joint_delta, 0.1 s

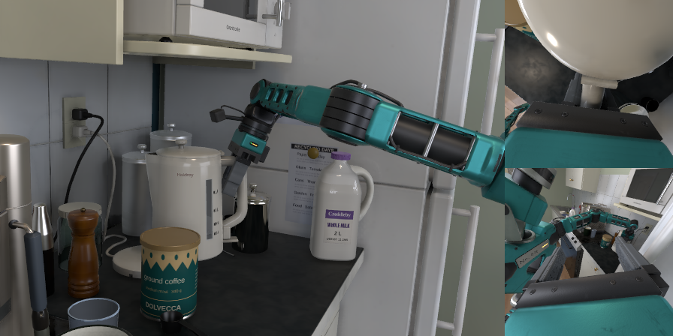R joints 62 38 -13 114 -45 75 -42, 315 -96 440, -25 97 -7, 90 26 36, 94. L joints 117 55 -122 60 -94 88 82, 527 554 184, 4 37 -93, 99 -16 -2, 26. Torso joints 237. Camera -477 933 443, 90 -39 -20, -39 -92 6

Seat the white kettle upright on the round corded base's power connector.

R497502504502503501499500 L482491508425490457372474
